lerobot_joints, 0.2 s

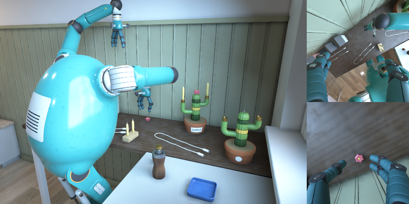R joints 103 26 -80 80 87 -82 -11, 490 47 839, 0 1 -100, 6 100 1, 56, tips 0 -37 146, 12 36 147, -12 36 147. L joints 151 71 -87 91 -49 111 -47, 400 187 1256, 0 0 -100, -28 -96 0, 126, tips 0 75 145, 12 -74 147, -12 -74 147. Torso joints 435. Base. Camera -512 -925 1319, 71 64 -30, 67 -75 -1
{"right_j1.pos": 102.6, "right_j2.pos": 26.0, "right_j3.pos": -79.6, "right_j4.pos": 80.1, "right_j5.pos": 86.6, "right_j6.pos": -82.1, "right_j7.pos": -10.9, "right_grip.pos": 45, "right_thumb_x.pos": 0.0, "right_thumb_y.pos": -37.0, "right_thumb_z.pos": 145.7, "right_index_x.pos": 11.5, "right_index_y.pos": 36.4, "right_index_z.pos": 146.7, "right_middle_x.pos": -11.5, "right_middle_y.pos": 36.1, "right_middle_z.pos": 146.9, "left_j1.pos": 151.2, "left_j2.pos": 70.5, "left_j3.pos": -87.0, "left_j4.pos": 91.3, "left_j5.pos": -49.4, "left_j6.pos": 111.5, "left_j7.pos": -47.5, "left_grip.pos": 100, "left_thumb_x.pos": 0.0, "left_thumb_y.pos": 75.1, "left_thumb_z.pos": 145.4, "left_index_x.pos": 11.5, "left_index_y.pos": -74.1, "left_index_z.pos": 146.5, "left_middle_x.pos": -11.5, "left_middle_y.pos": -74.1, "left_middle_z.pos": 146.5, "t1.pos": 434.9, "forward.pos": 0.0, "left.pos": 0.0, "turn_left.pos": 0.0}

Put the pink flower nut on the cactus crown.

{"right_j1.pos": 102.5, "right_j2.pos": 25.6, "right_j3.pos": -79.5, "right_j4.pos": 79.4, "right_j5.pos": 86.6, "right_j6.pos": -82.0, "right_j7.pos": -11.6, "right_grip.pos": 44, "right_thumb_x.pos": 0.0, "right_thumb_y.pos": -37.4, "right_thumb_z.pos": 145.6, "right_index_x.pos": 11.5, "right_index_y.pos": 36.1, "right_index_z.pos": 146.7, "right_middle_x.pos": -11.5, "right_middle_y.pos": 35.7, "right_middle_z.pos": 146.9, "left_j1.pos": 151.2, "left_j2.pos": 70.5, "left_j3.pos": -86.9, "left_j4.pos": 91.3, "left_j5.pos": -49.4, "left_j6.pos": 111.4, "left_j7.pos": -47.5, "left_grip.pos": 100, "left_thumb_x.pos": 0.0, "left_thumb_y.pos": 75.1, "left_thumb_z.pos": 145.4, "left_index_x.pos": 11.5, "left_index_y.pos": -74.1, "left_index_z.pos": 146.5, "left_middle_x.pos": -11.5, "left_middle_y.pos": -74.1, "left_middle_z.pos": 146.5, "t1.pos": 434.9, "forward.pos": 0.0, "left.pos": 0.0, "turn_left.pos": 0.0}
